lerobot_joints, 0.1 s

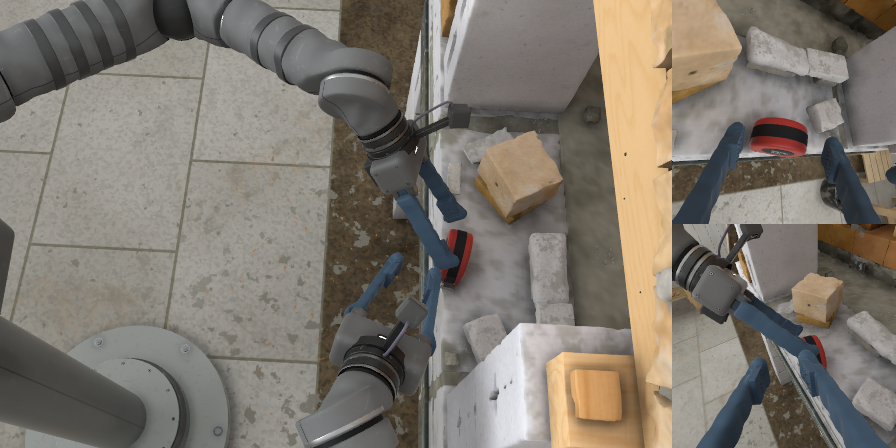R joints 69 26 -52 92 -117 69 -31, 649 46 1136, 35 79 -50, 91 -40 0, 32. L joints 75 40 -63 89 -123 72 18, 710 127 1070, 52 -50 -70, -26 -87 43, 84. Camera 547 -218 1934, 1 39 -92, 100 -1 0
{"right_j1.pos": 69.3, "right_j2.pos": 25.8, "right_j3.pos": -51.7, "right_j4.pos": 92.0, "right_j5.pos": -117.5, "right_j6.pos": 69.2, "right_j7.pos": -30.7, "right_grip.pos": 26, "left_j1.pos": 75.2, "left_j2.pos": 40.0, "left_j3.pos": -63.1, "left_j4.pos": 89.4, "left_j5.pos": -122.8, "left_j6.pos": 71.6, "left_j7.pos": 17.7, "left_grip.pos": 68}

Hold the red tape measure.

{"right_j1.pos": 69.3, "right_j2.pos": 25.8, "right_j3.pos": -51.7, "right_j4.pos": 92.0, "right_j5.pos": -117.4, "right_j6.pos": 69.2, "right_j7.pos": -30.8, "right_grip.pos": 26, "left_j1.pos": 73.4, "left_j2.pos": 38.1, "left_j3.pos": -63.6, "left_j4.pos": 87.7, "left_j5.pos": -124.5, "left_j6.pos": 69.0, "left_j7.pos": 18.7, "left_grip.pos": 68}
